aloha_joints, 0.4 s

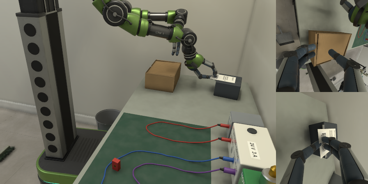R joints -13 34 45 4 -61 18, 780 -75 80, 83 2 -56, 56 -17 81, 2, tips 0 -10 145, 12 7 147, -12 11 146. L joints 3 24 67 70 -101 85, 590 82 143, -5 -50 -87, -15 -85 50, 34, tips 0 26 146, 12 -25 146, -12 -25 146. Torso joints 739. Base. Camera 552 -1146 504, -12 88 -45, 99 14 2
[0.060, 0.419, 1.172, 1.215, -1.768, 1.483, 0.27, 0.000, 0.026, 0.146, 0.012, -0.025, 0.146, -0.012, -0.025, 0.146, -0.232, 0.588, 0.781, 0.065, -1.066, 0.316, 0.02, 0.000, -0.010, 0.145, 0.012, 0.007, 0.147, -0.012, 0.011, 0.146, 0.739, 0.000, 0.000, 0.000]

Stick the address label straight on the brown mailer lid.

[0.060, 0.422, 1.167, 1.214, -1.768, 1.482, 0.27, 0.000, 0.026, 0.146, 0.012, -0.025, 0.146, -0.012, -0.025, 0.146, -0.231, 0.592, 0.772, 0.066, -1.064, 0.315, 0.00, 0.000, 0.011, 0.133, 0.012, -0.011, 0.136, -0.012, -0.009, 0.137, 0.739, 0.000, 0.000, 0.000]
